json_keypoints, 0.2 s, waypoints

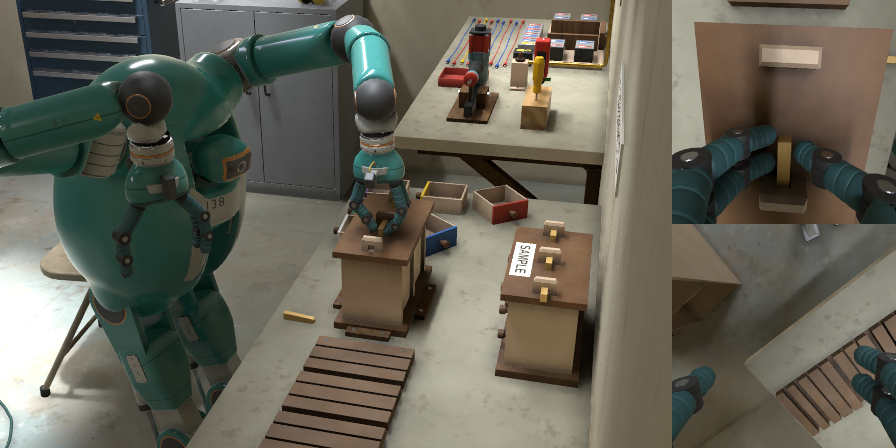R 351 -463 285, 0 0 -100, 42 91 0, 104, tips 0 -61 146, 12 60 146, -12 60 147. L 510 -47 176, 5 0 -100, -98 -17 -5, 13, tips 0 16 145, 12 -14 147, -12 -14 147. Base. Camera 1092 -1368 885, -41 80 -44, 90 45 -2
{"right": {"points": [350.8, -463.2, 404.8, 325.1, -519.2, 284.6, 377.5, -406.9, 285.0], "thumb": [0.0, -61.2, 145.7], "index": [11.5, 59.9, 146.5], "middle": [-11.5, 59.8, 146.8]}, "left": {"points": [503.8, -47.6, 295.5, 493.4, -50.0, 174.8, 525.8, -44.5, 176.4], "thumb": [0.0, 16.0, 144.6], "index": [11.5, -14.0, 146.7], "middle": [-11.5, -14.0, 146.7]}, "base": [0.0, 0.0, 0.000]}

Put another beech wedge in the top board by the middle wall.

{"right": {"points": [351.1, -463.8, 404.5, 325.2, -519.8, 284.3, 377.8, -407.3, 284.8], "thumb": [0.0, -61.5, 145.5], "index": [11.5, 59.5, 147.0], "middle": [-11.5, 60.2, 146.7]}, "left": {"points": [513.3, -63.8, 295.7, 496.1, -67.2, 175.6, 532.3, -61.0, 175.8], "thumb": [0.0, 16.4, 144.6], "index": [11.5, -17.2, 146.7], "middle": [-11.5, -17.3, 146.7]}, "base": [-0.2, -0.3, 0.000]}
